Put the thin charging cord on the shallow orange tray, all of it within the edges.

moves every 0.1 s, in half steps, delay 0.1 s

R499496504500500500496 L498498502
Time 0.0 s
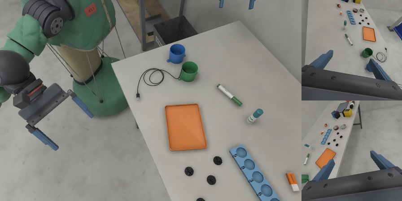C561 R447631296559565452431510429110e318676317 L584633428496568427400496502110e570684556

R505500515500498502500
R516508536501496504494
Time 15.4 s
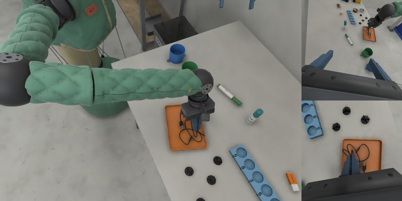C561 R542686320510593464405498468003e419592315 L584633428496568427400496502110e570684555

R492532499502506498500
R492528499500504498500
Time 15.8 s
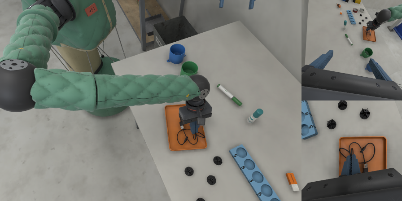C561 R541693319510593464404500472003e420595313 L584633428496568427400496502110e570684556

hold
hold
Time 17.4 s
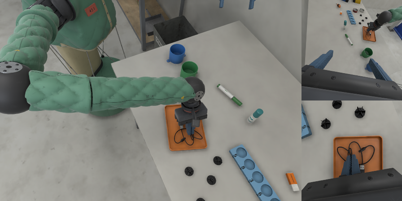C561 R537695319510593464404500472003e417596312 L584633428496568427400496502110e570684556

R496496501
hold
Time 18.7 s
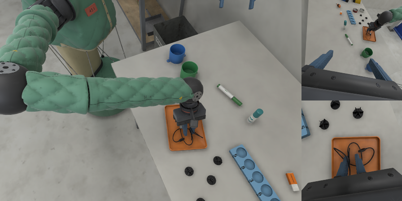C561 R536694319510593465404500472020e415595312 L584633428496568427400496502110e570684556

R496450511
R494434515e499486506
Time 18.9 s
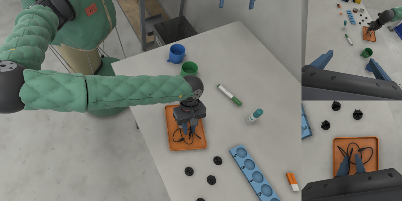C561 R536691319510593464404500472020e414594312 L584633428496568427400496502110e570684556

R495424519500500500515e497484507
R493420519
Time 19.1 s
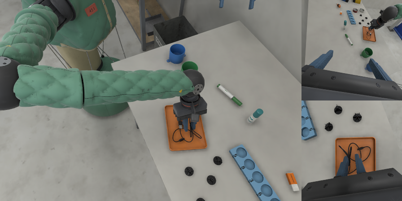C561 R536685321510593464404500472020e412592313 L584633428496568427400496502110e570684556

R491422522500500500536
R489426522
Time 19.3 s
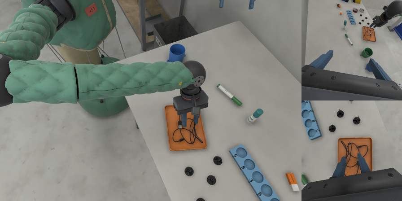C561 R535676323510593465404500472035e410589314 L584633428496568427400496502110e570684556

R490424524500500500530
R490420526e500478512
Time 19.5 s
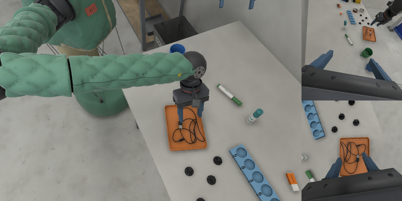C561 R534669325511593465404500472061e408585315 L584633428496568427400496502110e570684555

R490420526500500500518e502480512
R491434522e506482511
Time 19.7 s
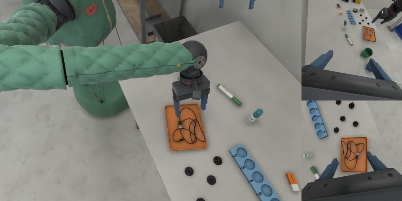C561 R533660327511593465404500472086e406582316 L584633428496568427400496502110e570684555

R492448515e508486511
R495470509e513494506
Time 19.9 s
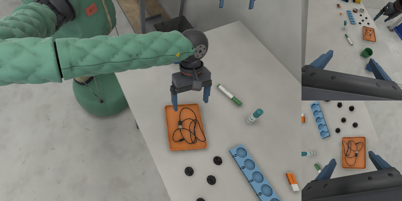C561 R532652330511593465404501472100e404579318 L584633428496568427400496502110e570684555

Re516502501
hold
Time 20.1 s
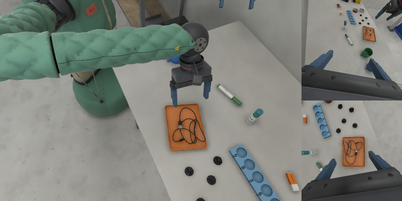C561 R532650331511593465404500472100e404578318 L584633428496568427400496502110e570684555

hold
hold
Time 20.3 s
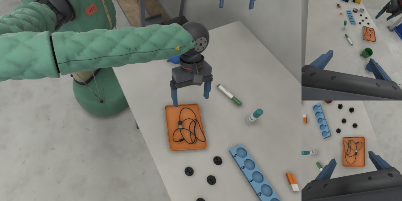C561 R532650331511593465404500472100e404578318 L584633428496568427400496502110e570684555

hold
hold
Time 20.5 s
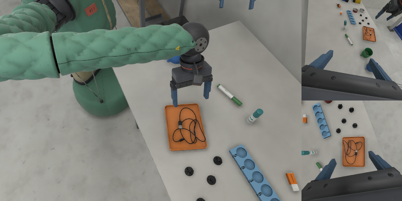C561 R532650331511593465404500472100e404578318 L584633428496568427400496502110e570684555

hold
hold
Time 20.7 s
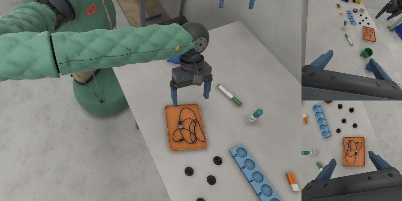C561 R532650331511593465404500472100e404578318 L584633428496568427400496502110e570684555

hold
hold
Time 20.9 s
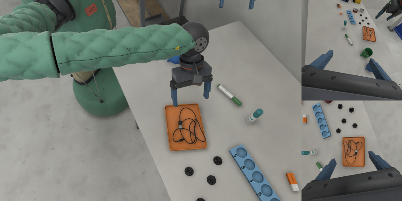C561 R532650331511593465404500472100e404578318 L584633428496568427400496502110e570684555

hold
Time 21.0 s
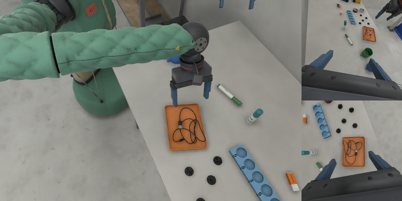C561 R532650331511593465404500472100e404578318 L584633428496568427400496502110e570684555

hold
hold
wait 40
done
